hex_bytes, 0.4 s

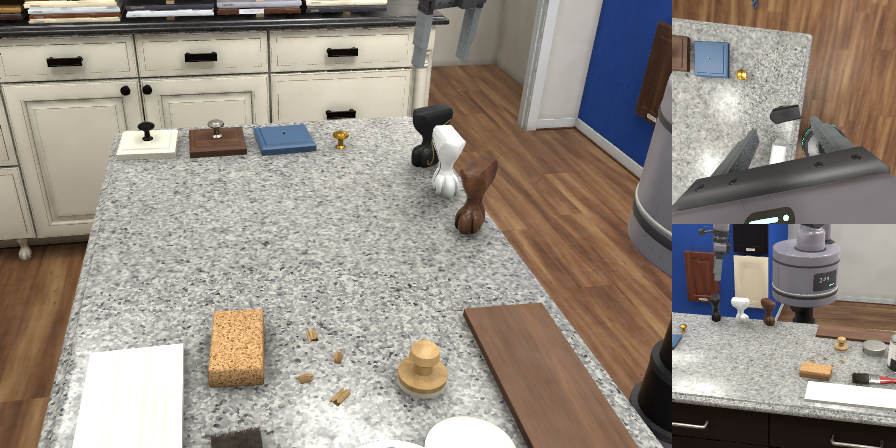R 193 347 1168, -7 99 12, 86 0 51, 88. Camera 563, 1 51 86, 100 -2 0

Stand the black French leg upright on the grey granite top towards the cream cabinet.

done
